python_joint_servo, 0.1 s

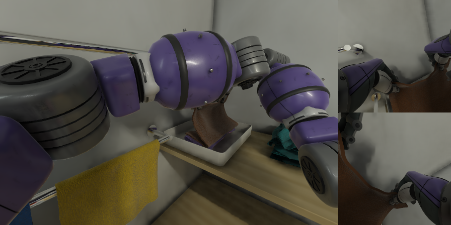R joints 112 16 -19 44 45 -68 -38, 763 -211 1296, 54 -4 -84, 69 59 42, 0, tips 15 38 127, 25 50 126, 9 51 128, -10 43 56. L joints 139 -7 -91 62 49 -95 106, 632 -92 1300, 54 -3 -84, -69 -59 -42, 0, tips 14 -39 126, 24 -52 126, 4 -50 126, -10 -43 56. Torso joints 460. Base. Head 0 15. Camera 166 0 1397, 97 0 -26, 0 -100 0
right.servo_j([1.962, 0.281, -0.331, 0.760, 0.784, -1.188, -0.670])
right.gripper.move(0.000)
right.move_thumb(0.015, 0.038, 0.127)
right.move_index(0.025, 0.050, 0.126)
right.move_middle(0.009, 0.051, 0.128)
right.move_ring(-0.010, 0.043, 0.056)
left.servo_j([2.419, -0.126, -1.586, 1.088, 0.855, -1.666, 1.843])
left.gripper.move(0.000)
left.move_thumb(0.014, -0.039, 0.126)
left.move_index(0.024, -0.052, 0.126)
left.move_middle(0.004, -0.050, 0.126)
left.move_ring(-0.010, -0.043, 0.056)
torso.move(0.460)
base.move(0.000, 0.000, 0.000)
head.move(0.000, 0.262)

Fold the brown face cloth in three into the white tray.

right.servo_j([1.932, 0.267, -0.326, 0.764, 0.782, -1.141, -0.666])
right.move_thumb(0.017, 0.065, 0.117)
right.move_index(0.021, 0.039, 0.122)
right.move_middle(0.005, 0.038, 0.121)
right.move_ring(-0.010, 0.042, 0.056)
left.servo_j([2.395, -0.098, -1.605, 1.120, 0.831, -1.652, 1.858])
left.move_thumb(0.017, -0.062, 0.117)
left.move_index(0.021, -0.043, 0.122)
left.move_middle(0.005, -0.040, 0.121)
left.move_ring(-0.010, -0.042, 0.056)
head.move(0.001, 0.264)
